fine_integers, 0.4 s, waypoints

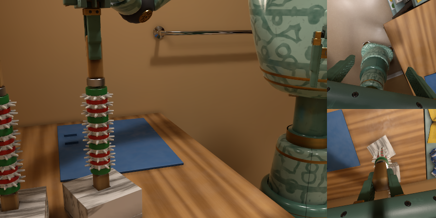R 452 -434 329, 0 0 -100, 80 60 0, 25. L 349 4 282, 0 0 -100, -1 -100 0, 110. Base. Camera 977 -145 393, -92 -28 -28, -29 96 1
45223,-43369,32866,14106,28040,26,2533,34903,412,28190,-31398,130,-7,11000,0,0,0

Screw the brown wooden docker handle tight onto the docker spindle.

45174,-43265,32783,14049,28087,-34,4936,34884,416,28196,-31397,130,-8,11000,5,6,3
